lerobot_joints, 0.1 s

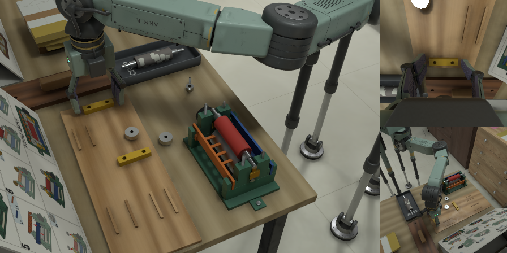R joints -7 102 90 70 79 95 49, 769 -301 812, 0 0 -100, 92 -39 0, 78. Torso joints 529. Camera 1224 328 1514, -54 -44 -72, -65 76 2
{"j1.pos": -6.5, "j2.pos": 102.1, "j3.pos": 89.6, "j4.pos": 69.9, "j5.pos": 78.8, "j6.pos": 94.6, "j7.pos": 49.1, "grip.pos": 65, "t1.pos": 528.8}

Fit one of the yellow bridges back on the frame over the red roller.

{"j1.pos": -6.7, "j2.pos": 101.7, "j3.pos": 89.8, "j4.pos": 70.2, "j5.pos": 79.0, "j6.pos": 94.2, "j7.pos": 48.9, "grip.pos": 65, "t1.pos": 528.9}
